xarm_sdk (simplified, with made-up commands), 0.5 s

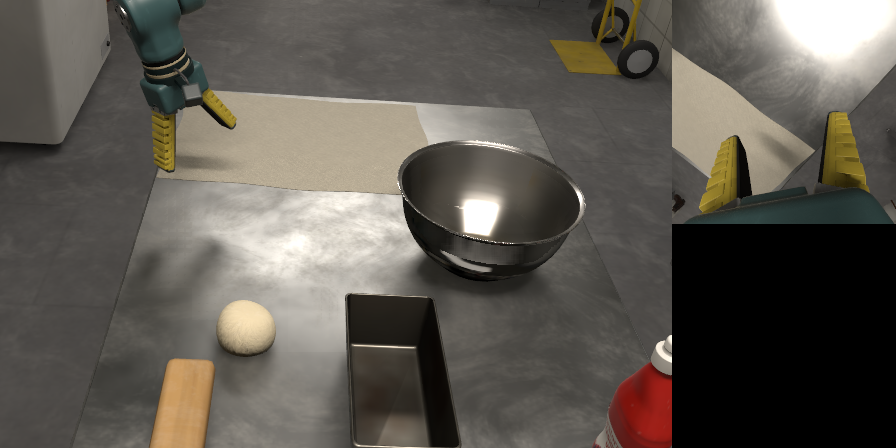R 128 -220 92, 27 10 -96, -69 -68 -26, 92. Camera 248 -1251 700, 8 81 -58, 100 -4 8
arm.set_servo_cartesian([128.4, -219.7, 91.9, -164.7, -6.7, -47.2])
arm.set_gripper_position(849)

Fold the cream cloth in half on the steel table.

arm.set_servo_cartesian([80.9, -161.4, 84.6, -157.6, -4.8, -67.7])
arm.set_gripper_position(850)
